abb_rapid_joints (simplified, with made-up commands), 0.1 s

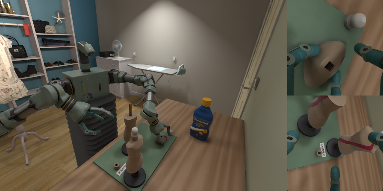R joints 76 60 -48 120 -113 84 -122, 509 -193 267, 47 58 -66, 86 -46 21, 103, tips 0 -74 147, 60 35 147, -31 18 147. L joints 99 10 -121 71 -126 97 97, 632 162 45, 21 44 -87, 38 79 49, 61, tips 0 45 147, 33 -18 147, -29 -15 148. Torso joints 452. Base. Camera 990 -461 647, -60 69 -40, 75 66 3
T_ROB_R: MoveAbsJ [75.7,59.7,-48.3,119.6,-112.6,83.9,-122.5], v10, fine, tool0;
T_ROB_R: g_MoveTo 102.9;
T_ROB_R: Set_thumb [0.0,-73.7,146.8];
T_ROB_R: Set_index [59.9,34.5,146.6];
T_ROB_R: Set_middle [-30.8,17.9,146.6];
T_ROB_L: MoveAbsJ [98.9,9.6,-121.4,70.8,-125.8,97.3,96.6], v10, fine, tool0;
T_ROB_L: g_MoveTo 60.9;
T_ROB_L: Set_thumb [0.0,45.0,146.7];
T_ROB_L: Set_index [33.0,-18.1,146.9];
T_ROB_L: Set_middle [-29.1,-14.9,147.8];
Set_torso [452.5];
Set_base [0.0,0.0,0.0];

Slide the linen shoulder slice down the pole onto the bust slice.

T_ROB_R: g_MoveTo 103.6;
T_ROB_R: Set_thumb [0.0,-74.2,146.7];
T_ROB_R: Set_index [60.2,34.6,146.6];
T_ROB_R: Set_middle [-30.4,18.1,146.4];
T_ROB_L: g_MoveTo 45.7;
T_ROB_L: Set_thumb [0.0,44.8,146.7];
T_ROB_L: Set_index [21.5,-17.0,145.1];
T_ROB_L: Set_middle [-21.3,-13.4,145.9];
